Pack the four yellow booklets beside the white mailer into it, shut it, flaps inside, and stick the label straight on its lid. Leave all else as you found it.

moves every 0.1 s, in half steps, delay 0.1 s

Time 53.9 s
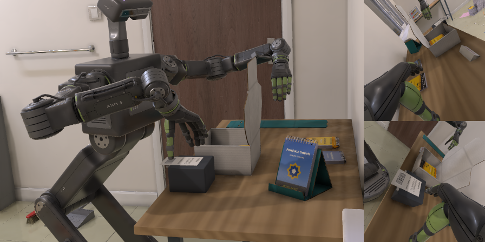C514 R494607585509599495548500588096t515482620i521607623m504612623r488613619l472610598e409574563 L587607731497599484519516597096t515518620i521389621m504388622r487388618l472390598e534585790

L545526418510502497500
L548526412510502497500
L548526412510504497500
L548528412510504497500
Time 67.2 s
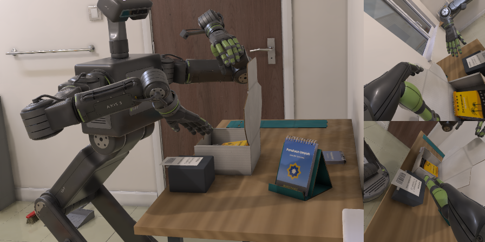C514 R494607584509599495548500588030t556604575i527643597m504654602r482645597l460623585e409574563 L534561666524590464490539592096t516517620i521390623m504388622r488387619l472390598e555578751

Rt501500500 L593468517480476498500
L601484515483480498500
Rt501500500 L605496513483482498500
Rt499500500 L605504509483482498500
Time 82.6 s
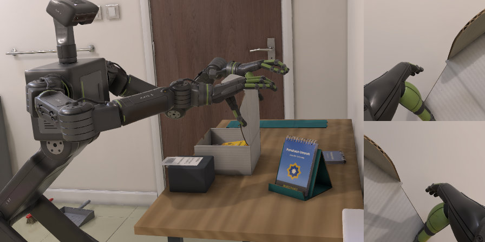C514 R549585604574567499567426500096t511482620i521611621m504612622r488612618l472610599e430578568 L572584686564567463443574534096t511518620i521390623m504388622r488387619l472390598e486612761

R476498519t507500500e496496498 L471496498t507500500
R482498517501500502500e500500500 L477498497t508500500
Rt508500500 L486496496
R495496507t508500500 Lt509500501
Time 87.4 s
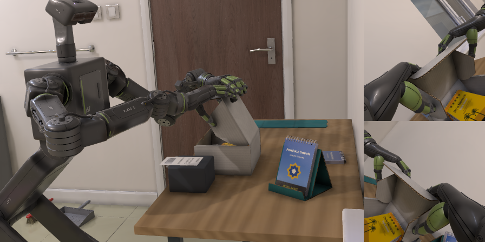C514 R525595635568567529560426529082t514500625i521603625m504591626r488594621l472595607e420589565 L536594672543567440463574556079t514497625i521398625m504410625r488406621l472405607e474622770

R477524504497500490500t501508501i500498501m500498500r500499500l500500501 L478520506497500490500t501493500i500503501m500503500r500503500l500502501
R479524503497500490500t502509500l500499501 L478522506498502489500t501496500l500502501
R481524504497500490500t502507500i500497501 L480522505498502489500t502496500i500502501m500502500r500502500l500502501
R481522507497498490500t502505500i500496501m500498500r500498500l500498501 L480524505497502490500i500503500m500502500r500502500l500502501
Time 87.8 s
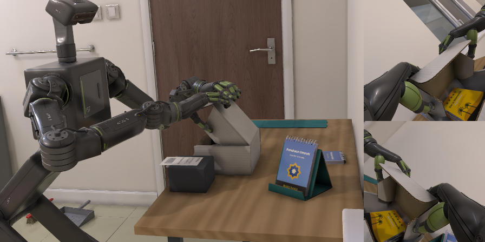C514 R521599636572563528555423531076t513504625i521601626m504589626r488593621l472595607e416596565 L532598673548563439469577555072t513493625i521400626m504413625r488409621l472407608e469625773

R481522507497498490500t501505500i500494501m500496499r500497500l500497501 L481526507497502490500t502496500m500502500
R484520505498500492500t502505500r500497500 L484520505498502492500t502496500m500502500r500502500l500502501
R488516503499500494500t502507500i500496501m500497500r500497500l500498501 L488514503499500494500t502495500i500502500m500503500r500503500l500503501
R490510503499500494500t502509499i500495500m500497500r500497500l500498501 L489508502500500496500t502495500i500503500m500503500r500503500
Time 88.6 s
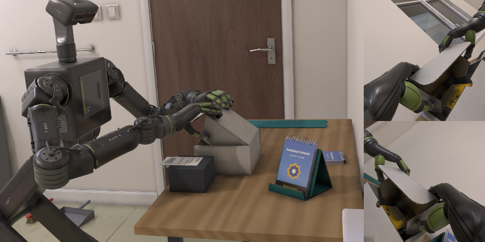C514 R516606637578557527548419534058t514514624i520592626m504582625r488586621l472587610e410607568 L527604675552557437477581554062t513489624i521406626m504418625r488415621l472414609e462629777

Rt501500500i500498499l500497499 Lt502500500
Rt500498500i501499499m500497500 Li500499500
R499496498t500499500m500499500r500501500 L501496502t501500500m500501500
R503490494t500501500i500500501m500501500l500501500 L507492505t500499500i500501500m500499500
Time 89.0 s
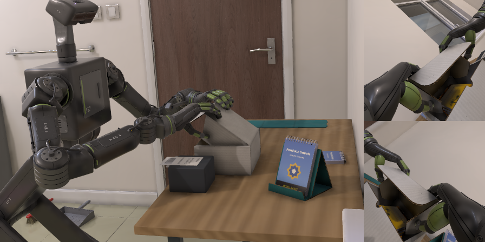C514 R516606637578557527547419534058t514513624i521591625m504581625r488581621l473583609e410607568 L527604675552557437477581554063t513490624i521406626m504418625r488416621l472414610e462629777

R508484486t501500500i499503501m500503500r500504500l500503501 L515484510t500501500i500498500m500497500r500498500l500497500
R514478476t501497500i499503501m500505500r500505500l500505501 L524478514t500503500i500496500m500495500r500495500l501498500
R519472468t501487500i500510499m500513500r500513500l500511498 L533472518t500511500i500491499m500487500r500488500l500493498
R522468462t501484500i501511498l500509497 L540468521t502512500i500492498m500489500r500490500l500492497
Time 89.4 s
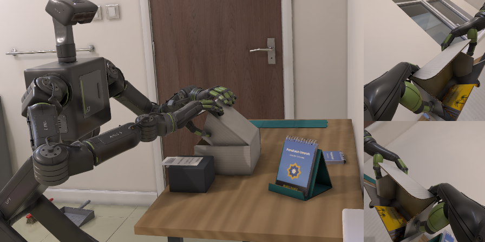C514 R518603634578557527547419534063t514511624i520595626m504584625r488585621l472587610e410603567 L531601676552557437477581554068t513492624i521403626m504416625r488414621l472412610e465625779

R525452467499500505500t501488500i501507499l500507497 L538454526i500494498
R526430478498504513500t500497500i500499501 L528436532504502502500t501502500i500498500
R525416488496508521500i500494501e535396489 L512426544509506504500i500499500
R521414492495510526500t500502500i500495501e537402499 L495430559514510508500t500498500i500503501
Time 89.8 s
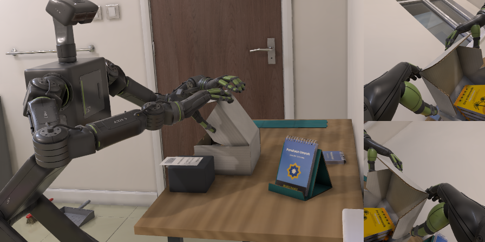C514 R524593627575560526551421534088t515496624i521604625m504595625r488596621l473594607e414589563 L539592682551558437477580555088t515504624i521396625m504405625r488404621l472404607e472615783

R513420499495510531500i500499499e536408507 L473444569518514511500i500506501e497424558
R505432504495512535500i500503498 L447472572523516512500
R494446510495514535500i500504498 L428496572524518514500i500503500
R485460511495514535500i500504498 L420510570524518514500i500503500
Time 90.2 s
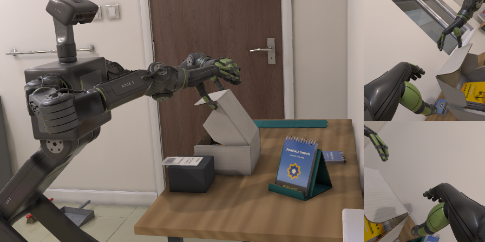C514 R527577625561577518571437532082t515498625i521595627m504595625r488596621l473594607e422569564 L533581696541570442477570568084t515502624i521402626m504405625r488404621l472404607e471598796

R482474513495512535500i501504498 L419520568527518514500
R481482516495512535500i501504498 L423526566528520516500
R483488519495514535500i500504498 L423528566528520516500
R488492523495514535500i500504498 L425528567528520516500
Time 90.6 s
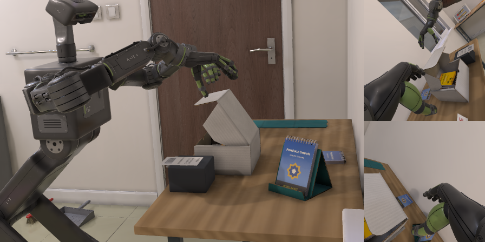C514 R523571629537593509589462525082t515498624i521595627m504595625r488596621l473594607e430555570 L514586713524586454482551584082t515502624i521405626m504405625r488404621l472404607e455584812

R493496527494514534500i500504498 L425528567528520516500
R499500533494512534500i500505498 L427528566528520516500e428382528
R507506540495512535500i500505498 L433528560525518515500e436394514
R518512547495514535500 L448522549521514513500
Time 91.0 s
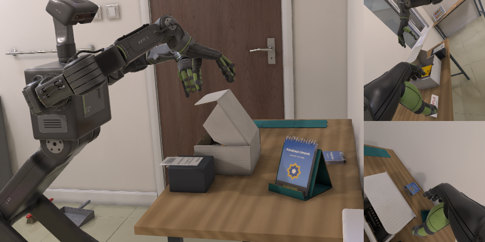C514 R521571634515599503597485518082t515498624i521595627m504595625r488596621l473595607e437549578 L499592727510594469489532594082t515502624i521405626m504405625r488404621l472404607e443566817

R527518554494514534500 L465516535515510510500
R533524557496512533500i501504498e563480593 L481508516
R531526554497510530500i501504498
R522526538498508520500i500504498 L497498499
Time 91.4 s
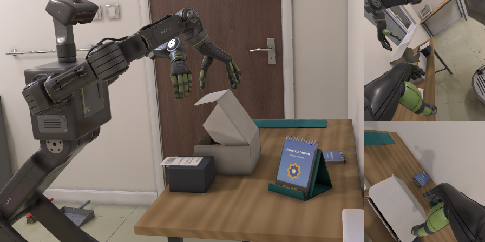C514 R526575646488599500599512508082t515498624i521595627m504595625r488596621l473595607e451543596 L491596735501598479494521597082t515502624i521405626m504405625r488404621l472404607e436556818

R511524519499506510500i500504498
R502512503i500504498
R499500498500500500500i500504498
Ri500504498
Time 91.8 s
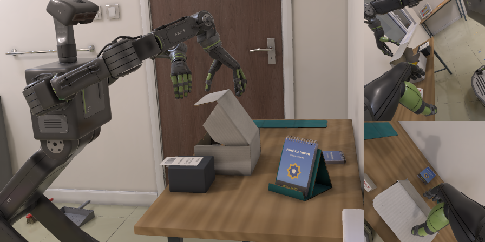C514 R529580652477597499597523504082t515498624i521595627m504595625r488596621l472595607e457544605 L491596735501598479494521598082t515502624i521405626m504405625r488404621l472404607e436556818

Ri500504498
Ri501504498
Ri501505498
R497498495i500505498
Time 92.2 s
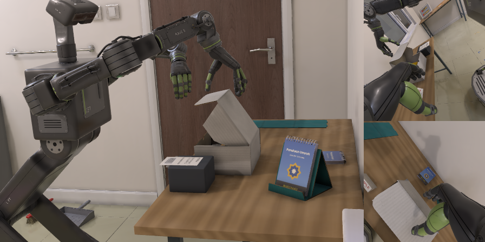C514 R529580652477597499597523504082t515498624i521595627m504595625r488596621l472595607e457544605 L491597735501598479494521598082t515502624i521405626m504405625r488404621l472404607e436556818

Ri500505498
Ri500504498
Ri500504498
Ri500504498
Ri500504498
R495506499i500504498
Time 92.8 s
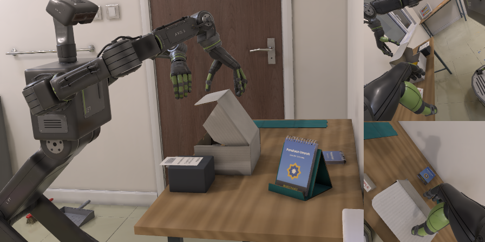C514 R529580651477597499597523504082t515498624i521595627m504595625r488596621l472595607e457544605 L491597735501598479494521598082t515502624i521405626m504405625r488404621l472404607e436556818

R492516498i501504498
R488524500i501504498
R485530502500502500500i500504498
R480532502i500505498
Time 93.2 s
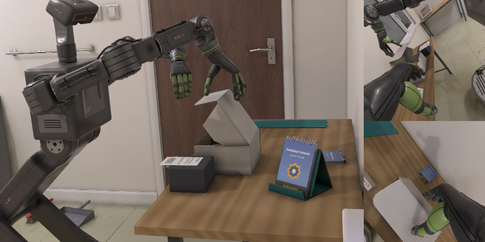C514 R527585652477597499597523504082t515498624i521595627m504595625r488596621l472596607e457546603 L491596735501598479494521598082t515502624i521405626m504405625r488404621l472404607e436556818

R479528503i500505498
R477524504500500496500i500505498
R474524503500500488500t500506501i500506499m500498500r500499500l500499500
R473524504500500479500t500508501i500504499e479502464
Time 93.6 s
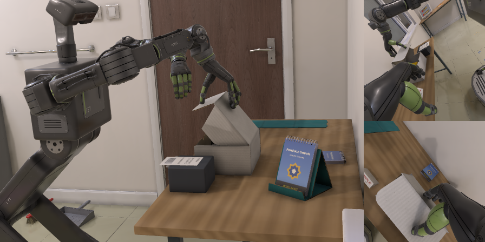C514 R523591653480598499598520503082t515498624i521596627m504595625r488596621l472595607e456548599 L491597735501598479494521598082t515502624i521405626m504405625r488404621l472404607e436556818

R473526504501500474500l500501500e475502461
R476526502502498471500t500504500i500497501m500498500r500498500l499502499
R480530502502498471500t501503500i500496501
R488532500503500473500
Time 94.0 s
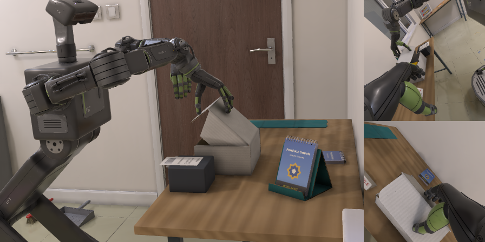C514 R519596654500600499600500504077t515504625i520599626m504594625r488594621l472594607e451550591 L491596735501598479494521598082t515502624i521405626m504405625r488404621l472404607e436556818

R495534499502500476500m500498500r500499500
R504532495501500478500t501503500i501500500m500498500r500499500l500499501
R513530495500500484500
R515528494501500490500r500499500
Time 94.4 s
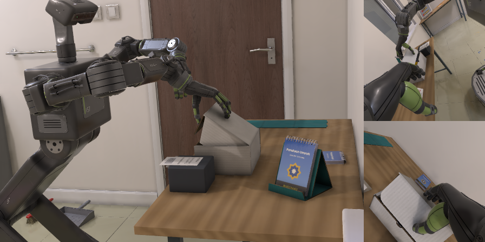C514 R519603654518598500598482504075t515505625i521597627m504591625r488593621l472594607e448555586 L491596735501598479494521598082t515502624i521405626m504405625r488404621l472404607e436556818

R515528494t501501500r500498500
R506530494501500497500t501500500i500501499l500499500
R496530498
R487526501499502505500t500501500i500502499m500499500e505504504
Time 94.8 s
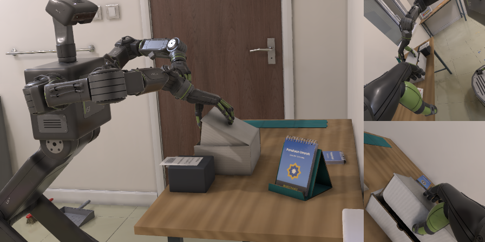C514 R521609653523597501597477504078t516503625i521598626m504593625r488591621l472592608e449560585 L491596735501598479494521598082t515502624i521405626m504405625r488404621l472404607e436556818

R483520503498502517500t499501500e509492511
R481512504498500529500e510482517
R478510506498500536500t499497500m501499500r500505500l500504499
R476510507499500538500t500495500i500496500l501502499
